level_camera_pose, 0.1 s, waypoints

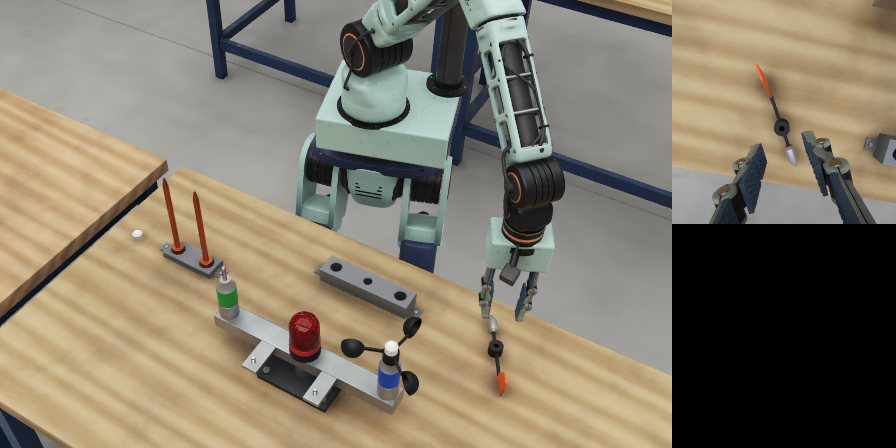R 285 1039 843, -1 100 0, -100 0 10, 45. Base. Camera 1173, 0 71 71, 100 0 0
R571760461499600500400500510045 B500500500

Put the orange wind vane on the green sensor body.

R572769461500600499400500506044
